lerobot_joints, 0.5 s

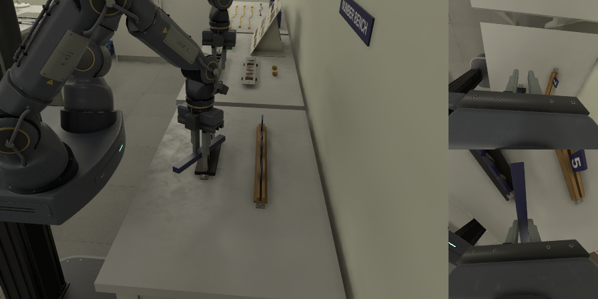R joints -25 45 9 101 -32 50 -6, 414 10 114, 0 0 -100, 88 -47 0, 19. L joints 6 20 -28 91 -9 61 62, 415 454 198, -1 0 -100, 100 0 -1, 20. Torso joints 530. Base. Camera 547 -859 628, -7 86 -50, 100 9 2
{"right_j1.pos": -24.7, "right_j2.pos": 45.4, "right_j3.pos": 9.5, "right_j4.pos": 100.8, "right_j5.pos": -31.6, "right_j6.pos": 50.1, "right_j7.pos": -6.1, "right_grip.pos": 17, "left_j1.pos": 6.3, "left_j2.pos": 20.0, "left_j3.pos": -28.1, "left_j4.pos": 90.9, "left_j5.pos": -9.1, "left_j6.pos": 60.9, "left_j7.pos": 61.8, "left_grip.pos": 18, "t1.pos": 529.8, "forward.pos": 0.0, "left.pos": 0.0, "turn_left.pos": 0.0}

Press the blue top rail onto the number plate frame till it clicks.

{"right_j1.pos": -32.4, "right_j2.pos": 58.4, "right_j3.pos": 15.6, "right_j4.pos": 84.1, "right_j5.pos": -33.6, "right_j6.pos": 57.5, "right_j7.pos": -17.7, "right_grip.pos": 0, "left_j1.pos": 6.3, "left_j2.pos": 19.9, "left_j3.pos": -28.1, "left_j4.pos": 90.9, "left_j5.pos": -9.1, "left_j6.pos": 60.9, "left_j7.pos": 61.8, "left_grip.pos": 18, "t1.pos": 529.9, "forward.pos": 0.0, "left.pos": 0.0, "turn_left.pos": 0.0}
